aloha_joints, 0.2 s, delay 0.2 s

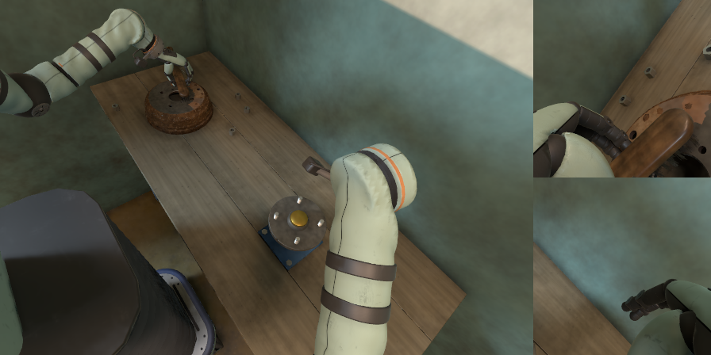R joints 40 35 -22 106 64 -111 73, 539 -202 224, 0 0 -100, 100 0 0, 81, tips 13 -10 103, 18 89 104, 3 90 105. L joints 18 33 16 82 69 -85 -3, 503 448 95, 0 -1 -100, -97 23 0, 23, tips 12 -22 104, 19 -57 105, 5 -59 105. Torso joints 298. Base. Camera 234 -257 632, 41 40 -82, 78 -61 10
[0.322, 0.580, 0.287, 1.424, 1.209, -1.481, -0.045, 0.29, 0.012, -0.022, 0.104, 0.019, -0.057, 0.105, 0.005, -0.059, 0.105, 0.707, 0.609, -0.377, 1.842, 1.111, -1.943, 1.281, 1.00, 0.013, -0.010, 0.103, 0.018, 0.089, 0.104, 0.003, 0.090, 0.105, 0.298, 0.000, 0.000, 0.000]

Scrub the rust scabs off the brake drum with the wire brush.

[0.293, 0.564, 0.262, 1.486, 1.210, -1.491, -0.022, 0.10, 0.018, -0.060, 0.084, 0.016, -0.030, 0.093, 0.004, -0.043, 0.099, 0.707, 0.610, -0.376, 1.843, 1.112, -1.944, 1.282, 1.00, 0.013, -0.010, 0.103, 0.018, 0.089, 0.104, 0.003, 0.090, 0.105, 0.298, 0.000, 0.000, 0.001]
